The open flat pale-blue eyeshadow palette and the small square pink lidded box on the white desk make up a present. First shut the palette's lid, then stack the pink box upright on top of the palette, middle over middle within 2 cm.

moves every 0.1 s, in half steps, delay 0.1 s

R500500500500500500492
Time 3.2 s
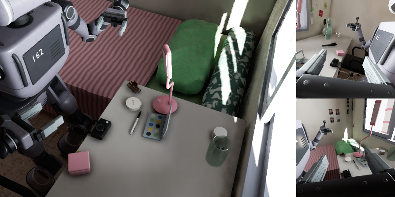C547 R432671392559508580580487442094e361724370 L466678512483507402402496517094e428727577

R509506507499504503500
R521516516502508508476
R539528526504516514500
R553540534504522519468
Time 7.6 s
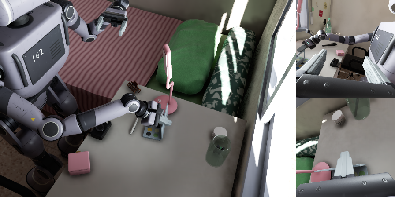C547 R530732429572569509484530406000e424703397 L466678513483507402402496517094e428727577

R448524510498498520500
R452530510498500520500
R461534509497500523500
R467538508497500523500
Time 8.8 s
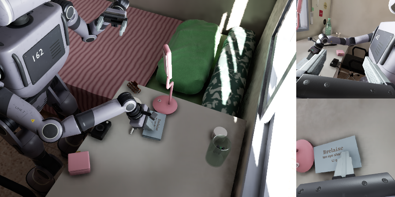C547 R515747432548587507476521405000e424705398 L466678512483507402402496517094e428727577

hold
R500504500
R500508500
R500510500
R500510500
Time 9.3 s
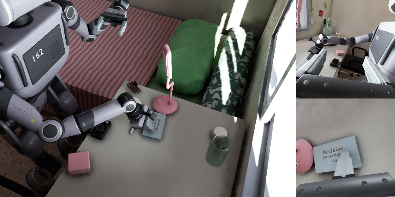C547 R515748432548587507476521405000e423705399 L466678512483507402402496517094e428727578

R500510500
R500500500
hold
hold
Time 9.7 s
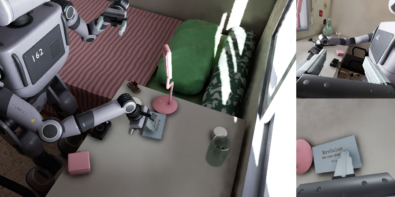C547 R515748432548587507476521405000e423706399 L466678512483507402402496517094e428727577

hold
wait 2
R489488497498498501510
R476474491496494500523
R462454483496490500500
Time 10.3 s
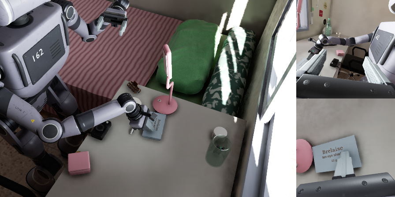C547 R514747432548588507476520405000e423706398 L466678512483507402402496517094e428727577

R446444476496488500540
R431444466494486501540
R423454460494486501531
R426468458494486501500
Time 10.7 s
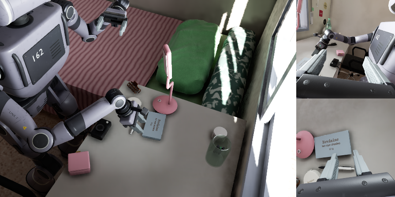C547 R500735426547588507486516402054e415705382 L466678513483507402402496517094e428727577

R433480458494488501516
R432486456495488503500
R426490453495486503519
R420494447494486501500
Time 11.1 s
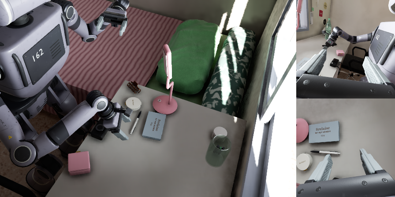C547 R485731417545589508495511401086e404705370 L466678513483507402402496517094e428727577

R414496444494486501503
R411496443492484502500
R413498442492484502500
R412500441492484502500
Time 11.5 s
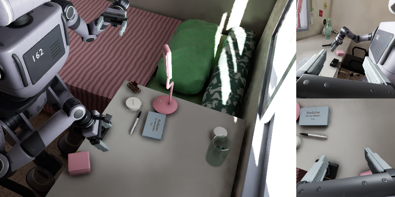C547 R468730406544589508505507400094e390704360 L466678512483507402402496517094e428727577

R413500442494484501500
R418502448494486501500
R429502454494488501500
R448502468497492502500
